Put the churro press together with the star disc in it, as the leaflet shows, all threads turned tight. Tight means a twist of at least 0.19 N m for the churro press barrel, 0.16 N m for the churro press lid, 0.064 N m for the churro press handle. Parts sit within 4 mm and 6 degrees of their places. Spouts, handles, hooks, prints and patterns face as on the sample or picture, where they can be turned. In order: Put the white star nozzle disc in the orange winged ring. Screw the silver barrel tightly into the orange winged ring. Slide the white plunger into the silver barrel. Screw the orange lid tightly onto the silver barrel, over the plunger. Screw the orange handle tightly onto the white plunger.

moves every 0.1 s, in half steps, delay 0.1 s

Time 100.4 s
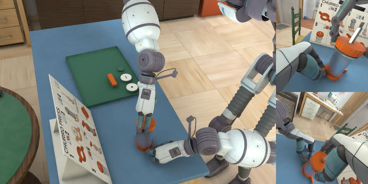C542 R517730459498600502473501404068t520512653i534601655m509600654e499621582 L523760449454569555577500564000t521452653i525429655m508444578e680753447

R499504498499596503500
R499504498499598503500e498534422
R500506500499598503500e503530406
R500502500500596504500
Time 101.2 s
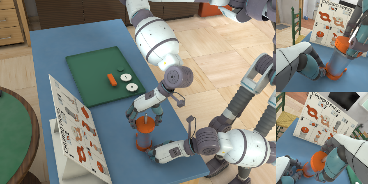C542 R516730459501600501400501501068t521512653i534601655m509600654e499633556 L523760449454569555577500564000t522452653i525429655m508444578e680753447

R500502500501548502500t505529497
R498504501501544502500e508516463
R500502500503542501500
R499502498504540502500
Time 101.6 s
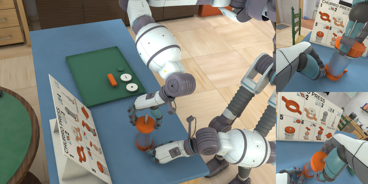C542 R517730459501600500407501536068t520512653i534601655m509600654e501636548 L523760449454569555577500564000t522451653i525429655m508444578e680753447

R497504499504540502500e508512470
R498504501501536502500e510496469
R498504501501526502500t508528497i498489499
R498504501501518502500e507490480 Lt504490496
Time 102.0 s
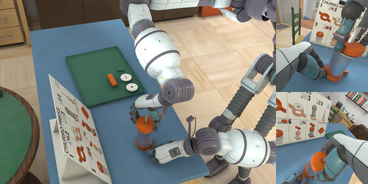C542 R517730459502600501420501560068t519512653i534601655m509600654e502637543 L523760449454569555577500564000t521451653i525428655m508444578e680753447

R498504501503514501500
R497504499503514501500e506490483
R500502500500496500500e499504503 L500500500
L500500500
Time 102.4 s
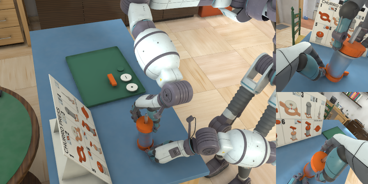C542 R517730459502600501427501568068t519512653i534601655m509600654e503635540 L523760449454569555577500564000t521450652i525428655m508444578e680753447

hold
hold
hold
R497500499t503515499i499494499m499493499 Lt503495499i501507498
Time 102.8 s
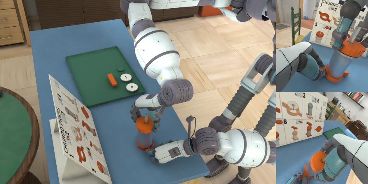C542 R517730459502600500424502565068t521512653i534601655m509600654e502636541 L523760449454569555577500564000t521450652i525428655m508444578e680752447

R498500501501500502500t499500500i500499500m500499500 Lt499500500i500501500
R498498501t500499500i500501500m500501500 Lt500501500i500499500
R500494500500502500500
R500478500t501500500i500501500m500501500 Lt501501500i500499500
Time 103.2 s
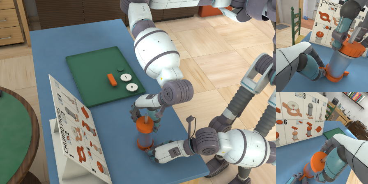C542 R517729459501600500424501564071t520509653i534602655m509601654e502635541 L523760450454569555577500564000t520452652i525426656m508444578e680752447

R500462500i500501500m500501500e503460498
R501454497t501496500i500505500m500505500e508438493 Lt500506500i499495500m500500501
R502460499t500493500i500508500m500510500e507448496 Lt500512500i498492499m500500502
R500476500t500491500i500511500m500512500 Lt500515501i498490499m500501509
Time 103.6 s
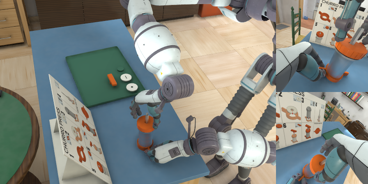C542 R517723459502600500424501565074t521509653i534604655m509603654e503628541 L523760450454569555577500564000t521454652i525425656m508444578e680753447

Rt500490500i500511500m500512500 Lt500514501i498490500m500501506
Rt500494500 Lt501511501i499491500m500501509
Lm500500507
Lm500500506
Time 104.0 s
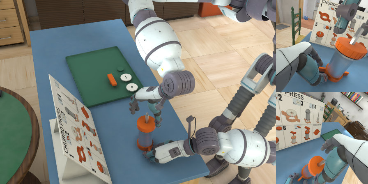C542 R517720459502600500424501565099t521498653i534617655m509617655e503625541 L523760449454569555577500564021t521470653i522412655m509446586e680753447

Lt500502500
R500492500500498500500t500504500i500498500m500497500 L502494499501500502500
R499476503500494500500t500507500i500495500m500494500 L503476498506498506500m500500501
R493458516500486500500t500510500i500492500m500491500 L506450499512498509500
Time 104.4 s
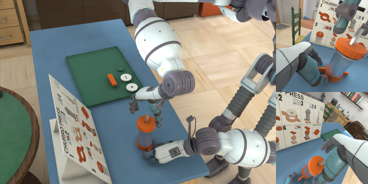C542 R517719459502600500424501565099t521498653i534617655m509617654e503625541 L523759449454569555577500564026t521474653i522409655m509446592e680753447

R483452542500474500500t500511500i500490500m500489500 L512424500518496515500
R472460570500466500500t500511500i500489500m500489500e484462600 L513406502521494520500
R463482591500464500500t500511500i500489500m500489500e484472619 L512398505525494523500
R457502600500466500500t500511500i500489500m500489500e486488631 L509398507526496524500
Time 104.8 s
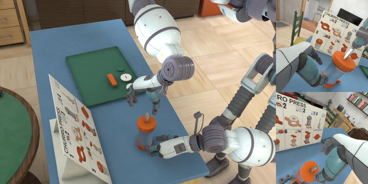C542 R513711467501600500414501551074t521511653i534606655m509605655e501618554 L525744449445557561575500566026t521474653i522409655m509446593e682753448

R457516600500470500500t500509500i500495500m500495500e491504635 L505408509526496524500
R458524599500472500500t500502500i500495500m500495500e498508635 L499424510522494522500
R458532599500472500500t500502500i500496500e506516636 L495456512516496516500
R457532597500472500500e513522634 L491476512511498510500
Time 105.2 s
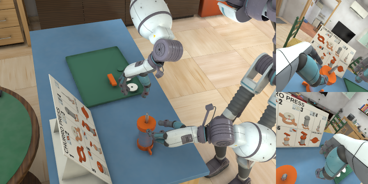C542 R505713488501600501404501529054t521521653i534597655m509596655e500618583 L526724451435536567572500569026t521474653i522409655m509446593e682755453

R459536596500474500500t500499500e519540639
R461538595500476500500t500499500e529560645 Le498500504
R462542597500476500500t500501500e540568651 L500502500501500502500
R459540596498476501500e553564645
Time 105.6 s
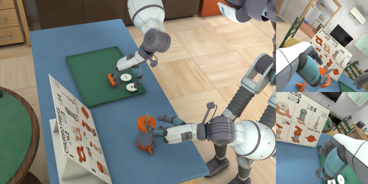C542 R496721509501600501400501510052t521521653i534593655m509593655e504626612 L524721453433530568572500570026t521474653i522409655m509446593e681756455

R459542596498476501500
R461540595498476501500
R461542595498476501500
R461544595498476501500 L500502500
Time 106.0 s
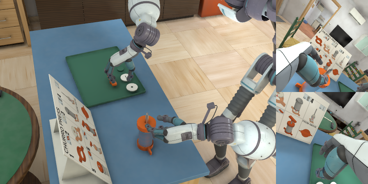C542 R488729529501600501400501491050t521522653i534593655m509593655e517637641 L524720453433529569572500570026t521474653i522409655m509446593e682756455

R461546595500474500500
R460546591500476500500
R464544581497478499500
R471542566497480499500
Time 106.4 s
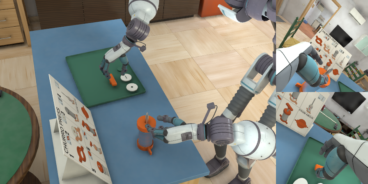C542 R479738549500600502404501473050t521522653i534593655m509593655e533644661 L524720453433529569572500570026t521474653i522409655m509446593e682756456

R480536544498484501500
R489526525500490500500
R494512510500496500500
hold
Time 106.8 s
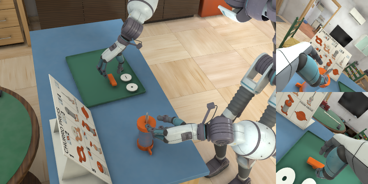C542 R475746559500600501408501461050t521522653i534593655m509593655e541646667 L524720453433529568572500570026t521474653i522409655m509446593e682756456

hold
R501512497t500501500i500498500m500499500 L492502510t500498500i500501500
R500524496t500504500i500494500m500495500 L482506520t500495500i500505500
R498536497t500505500i500494500 L473510525t500495500i501508500
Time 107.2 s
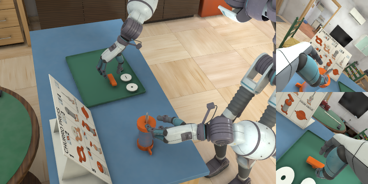C542 R475747559500600501408500461050t521522653i534593655m509593655e540646667 L524720453433529568572500570026t521474653i522409655m509446593e681756456

R498538497m500495500 L471512526t500495500i501505500
R499534498t500504500m500497500 L476510523499498498500t500496500i501505500e483502510
R500524500t500501500i500498500m500499500 L485506518t500496500i500504500e492498498
Rt500505499i500497499m500498499 L493504509500500500500t500499500i500502500
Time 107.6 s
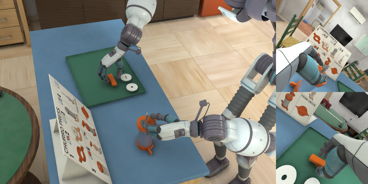C542 R474755558501600501408501461039t522527653i534587655m509587655e537646664 L518723459433529568571500570017t522468653i523416655m509446593e677757460

R502504499t500502500i500500499m500499500 Lt500495499i500505499m500500499
Ri500501500 Lt500498500i500501500m500500501
Lt500497499i500503499m500500499
Ri500500501m500499500 Lt499500500i500500501m500500501
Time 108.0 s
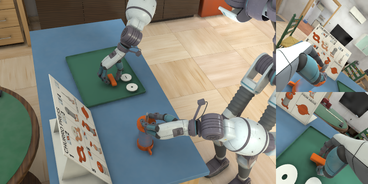C542 R475756558500600501408501461035t522530653i534586654m509586654e536646663 L518723460433529568571500570010t522464653i523420655m509446593e676757459

Rt500504500i500495500m500495500 Lt499497500i500503500
Rt500505500i500494500 Li500503501
Ri500494500m500495500 Lt500496500i501505500
Rt500504500i500494500m500495500 Lt500496500i500505500
Rt500504500i500494500m500495500 Lt500496500i501506500
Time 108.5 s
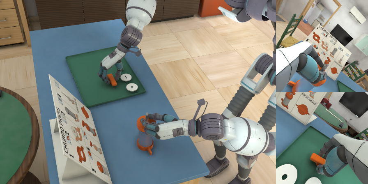C542 R475756558500600501408501461026t522534653i534581655m509581654e536646663 L518723460433529568571500570006t521461653i524424655m509446593e676757459

Rt500499500i500498500m500495500 Lt500497500i501506500
Rt500503499i499498499m500499499 Lt500499500i501506500
Rt500508498i499497499m500498499 Lt500498499i500503498m500500499
Rt501513497i499495498m500498498 Lt501493498i501506497m500500497
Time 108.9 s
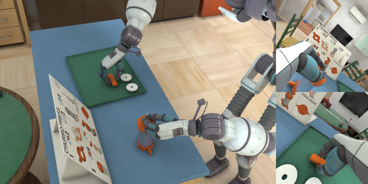C542 R475756558500600501408501461023t522533654i534577655m509577655e536646663 L518723460433529568571500570001t521459653i524429656m509446593e676757459

Rt501511497m500497498 Lt501488496i501509496m500501496
Rt501511497i499494498m500495498 Lt501489497m500500496
R500496500t501510498 Lm500500496
R503482494500496500500 Lm500500496
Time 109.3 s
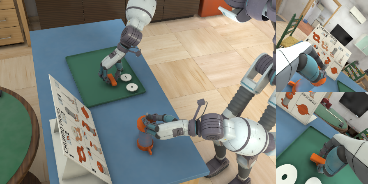C542 R475756558500600501408501461021t522536653i534578655m509578654e536646663 L517723460433529568571500570000t521457653i524430654m509446589e676757459

R508466482500492500500 Lm500500496
R518452459500488500500 Lm500500496
R526444438500484500500
R533442422500480500500 L500500500m500500496
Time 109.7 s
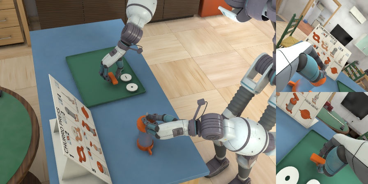C542 R476750554500600501410500457021t522536653i533578655m509578654e536645664 L517723460433529568571500570000t521457653i524430655m509446584e676757459

R537444413500480500500
R540448409500480500500
R540450409499480498500 Lm500499498
R538452410499480498500
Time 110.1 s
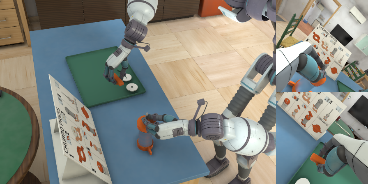C542 R484738537499600501417500444021t522536653i533578655m509578654e530644658 L517723460433529568571500570000t521457653i524430655m509446581e676757459

R540452409499480498500
R541452408500482500500e453480440
R540454407500482500500e452476433
R540454407500480500500e454478430
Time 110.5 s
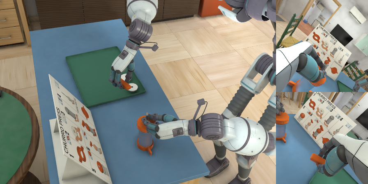C542 R492728518500600501426500433021t522536653i533578655m509578654e521641647 L517723460433529568571500570000t521457653i524430655m509445579e676757459

R540456407499480498500e456476426
R540456407497480499500e460476424
R540456407498480501500e461472418
R540458407500482500500e463472417
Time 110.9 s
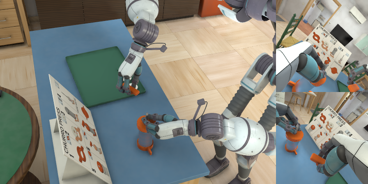C542 R501718498500600500437500423021t522536653i533578655m509578654e511636631 L517723460433529568571500570000t521457653i524430655m509445579e676757459

R540458407499482498500e468472410
R539458405499480498500e472472412
R540462407500478500500e475474410
R539470412498478501500e481476416
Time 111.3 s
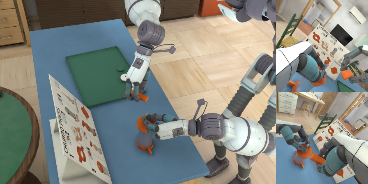C542 R509710478500600501448501415021t522536653i533578655m509578654e504630612 L517723460433529568571500570000t521457653i524430655m509445579e676757459

R535478421497482499500e486480425
R526492441497486499500
R516506465500488500500
R505506485
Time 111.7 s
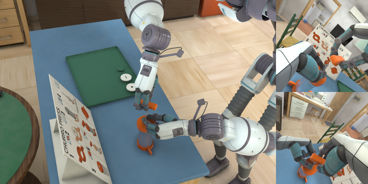C542 R517705461500600500460500408021t522536653i533578655m509578654e500625596 L518723460433529568571500570000t522457653i524430655m509445579e677756459

hold
hold
hold
R501506502
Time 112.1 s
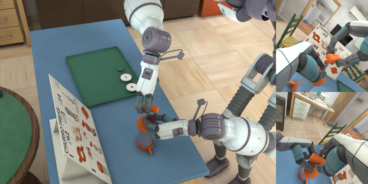C542 R517706459500600500463500407021t522536653i533578655m509578654e500626593 L517723460433529568571500570000t521457653i524430655m509445579e677756459

R501512502501500497500
R501514502
R501512502
R501510502
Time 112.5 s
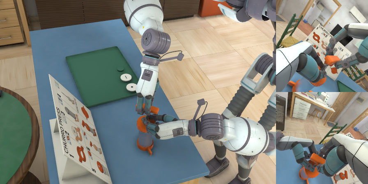C542 R518708459501600501463501407021t522536653i533578655m509578654e500627594 L517723460433529568571500570000t521457653i524430655m509445579e677756459

R500508500
R500508500
R500508500
R500506500500510500500
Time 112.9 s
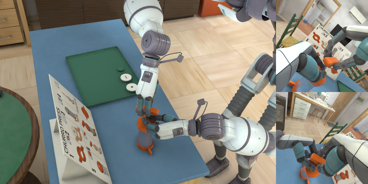C542 R518710459501600501463501407021t522536653i533578655m509578654e499628593 L517723460433529568571500570000t521457653i524430655m509445579e677756459

R500502500500524500500
R500502500501542502500e496500477
R500502500501558502500
R502502499500570500500e494500443
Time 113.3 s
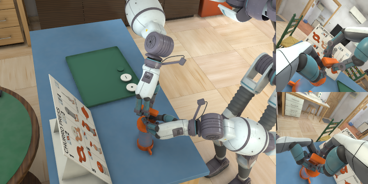C542 R518711460501600501448501415021t522536653i533577655m509578654e499629591 L517723460433529568571500570000t521457653i524430655m509445579e677756459

R500502500500578500500
R500502500503574501500
R500502500503564501500e500496426
R502502499501548502500
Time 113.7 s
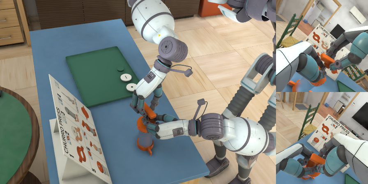C542 R518711460502600500412502453021t522536653i533577655m509578654e498630579 L518723460433529568571500570000t521457653i524430655m509445579e676757459

R502500499501532502500
R501502502503516501500
hold
hold
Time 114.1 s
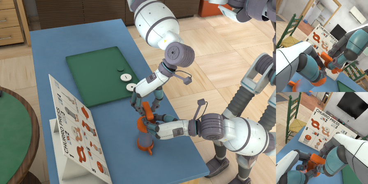C542 R518711460502600499403502477021t522536653i533577655m509578654e498630570 L518723460433529568571500570000t521457653i524430655m509445579e676757459

R500502500500500500500
Rt501508498i500496499m499496499
R501500502501502502500t500503500i500499500m500499500
R500498504502504503500t500499500i500501500m500501500
R503500498501502502500
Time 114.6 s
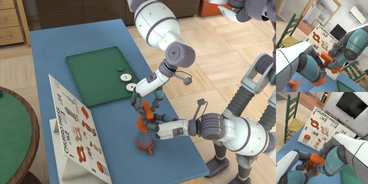C542 R518710460501600500402501478022t521535653i534578655m509579655e498630570 L518723460433529568571500570000t521457653i524430655m509445579e676757459

R505500488500498500500t500499500i500501500
R501500478500496500500t500499500i500501500m500501500
R497500472t500497500i500503500m500503500
R489500469t500493500i500508500m500507500
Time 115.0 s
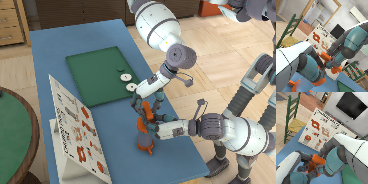C542 R518710457500600500403500477026t521533653i534580655m509580654e498630567 L517723460433529568571500570000t521457653i524430655m509445579e676757459

R481500472t500489500i500510500m500510500e502496483
R478498478t501486499i500512500m500511500
R474498483t501487499i500511500m500511500
R467500480t500487499i500511500m500511500
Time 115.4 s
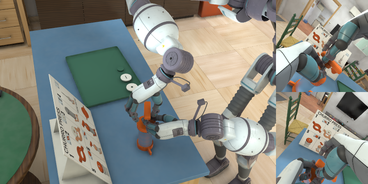C542 R514710452500600501403500477051t521520653i534592655m509592654e498629563 L517723460433529568571500570000t521457653i524430655m509445579e676757459

R458500476t500487499i500511500m500511500
R447500480t500486499i500511500m500511500e499500503
R440500496t500487500i500511500m500511500e498496517 Lt502491497m500499499
R440500521t500491500e496500537
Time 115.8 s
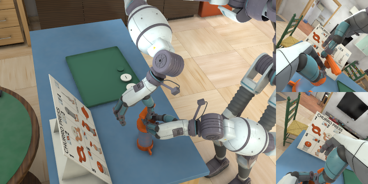C542 R504711448500600501403501477083t522502652i534606655m509605655e498630562 L517723460433529568571500570000t521457653i524430655m509445579e676757459

R447500545t500496500e496500556
R469502562t499500500e496500568
R494498569t498503501e498500571
R523502563t499505501e499502558
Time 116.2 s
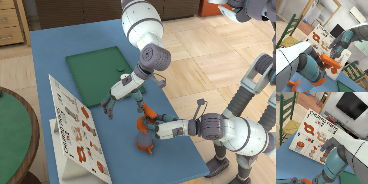C542 R496711457500600500403500477094t522497652i534611655m509611655e498630573 L517723460433529568571500570000t522457652i524430655m509444578e676757459

R544498551t499505501e502498538
R562502526t500505500e501498509
R569504503e500500479
R564502474t500502500e501498446
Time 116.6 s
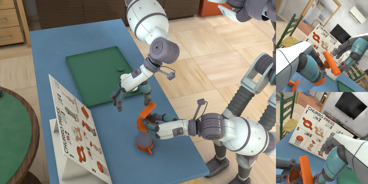C542 R506711466500600500403500477087t521504653i534611655m509611655e498630581 L518723460433529568571500570000t521457652i524430655m509444578e676757459

R551502452e501498430
R527500435e504500424
R503500431e504502432
R472498437e503500454
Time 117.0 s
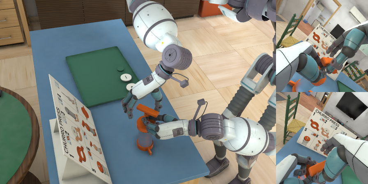C542 R514711456500600500403500477086t521504653i534611655m509611655e498630569 L517723460433529568571500570000t521457652i524430655m509444578e676757459

R451502452e503502473
R436500477t501500500e499502503
R431498501e496502525
R438504532e494504550
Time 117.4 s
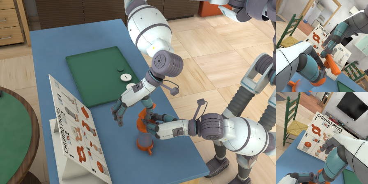C542 R504711447500600501403501477087t522504653i534611655m509611655e499630562 L517723460433529568571500570000t522457652i524430655m509444578e676756459

R452498553e495502566
R478496566e497498574
R507504570t499500500e498502568
R530498559e501494553
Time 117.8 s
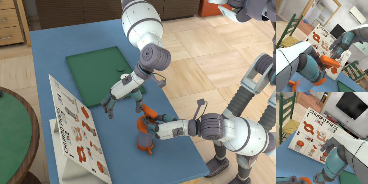C542 R496711459500600500403500477086t522504653i534611655m509611655e498631574 L517723460433529568571500570000t522457652i524430655m509444578e676757459

R551502544
R565500515
R569504492
R560500465e499498443
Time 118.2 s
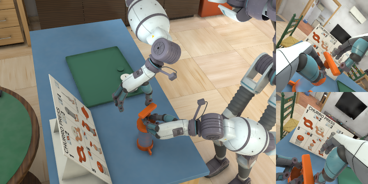C542 R507711466500600500403500477086t521504653i534611655m509611655e498630581 L518723460433529568571500570000t521457652i524430655m509444578e677756459

R544500444e501494427
R517502434e503498426
R492500431e505498437
R465502444e505500458
